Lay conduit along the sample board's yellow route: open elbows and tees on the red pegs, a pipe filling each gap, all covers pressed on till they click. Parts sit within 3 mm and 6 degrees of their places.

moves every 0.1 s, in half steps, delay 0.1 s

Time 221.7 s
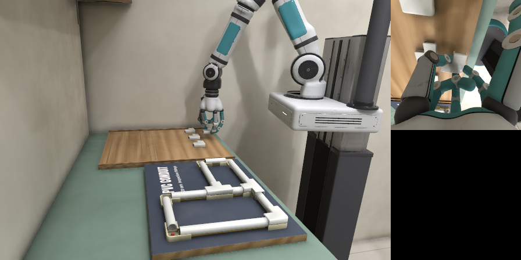C516 R519579534500600500579500439030t500477647i611464630m513519647r486519647l520506593e570431519

R492472435500570500500
R491492429500578498500
R489498429498580500500
R489498431498582500500
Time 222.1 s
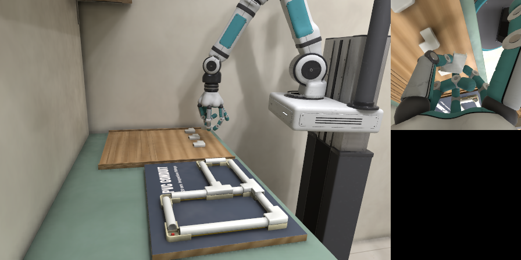C516 R518573520500600501537501407030t500477647i611464630m513519647r486519647l520506593e576427512

R491498431498582500500
R491498429498580500500
R491498429500580500500
R491500431500582500500
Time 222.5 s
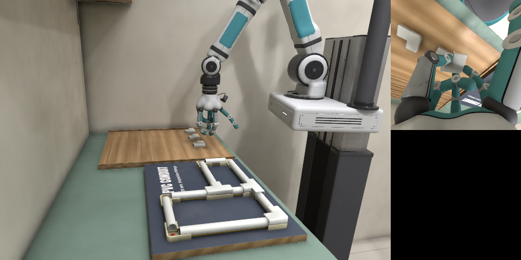C516 R515573504500600500476500403030t500477647i611464630m513519647r486519647l520506593e575428507

R491500431498582502500
R491498431498582502500
R493498431498580500500
R491498431498580500500
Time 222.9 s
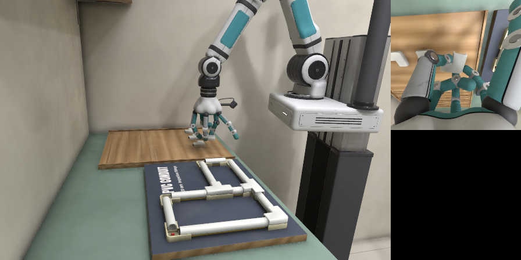C516 R513573488500600501424501435030t500477647i611464630m513519647r486519647l520506593e573429501

R491498433498582500500
R491498433498582500500
R491498431498580502500
R491498431498580502500
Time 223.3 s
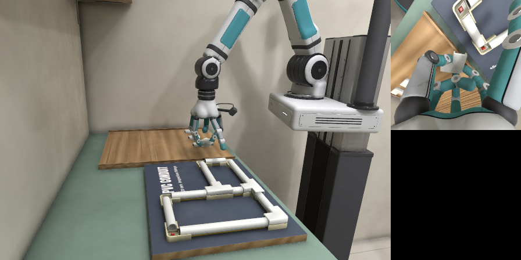C516 R510573473500600501400500492030t500477647i611464630m513519647r486519647l520506593e570430495

R493500433498578500500
R494506443498568500500
R495512456498552500500
R498520474498532500500
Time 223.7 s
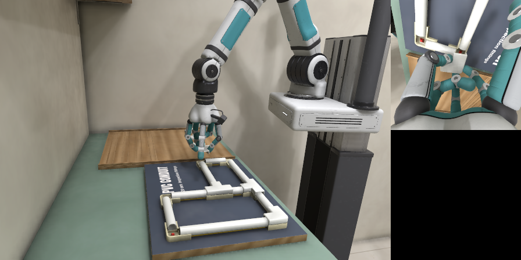C516 R508574459500600500410500545030t500477647i611464630m513519647r486519647l520506593e568433488

R501524488500516500500
R502516498
hold
R502498502498500502500
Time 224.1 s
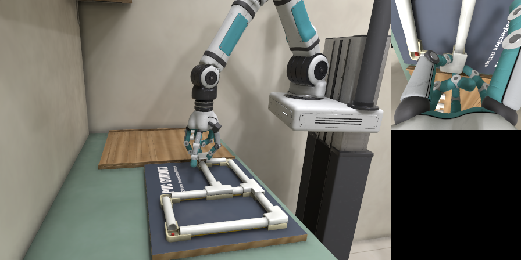C516 R508579456500600500416500554030t500477647i611464630m513519647r486519647l520506593e564436485

hold
hold
R502498504498494500500
R502498504496490500500
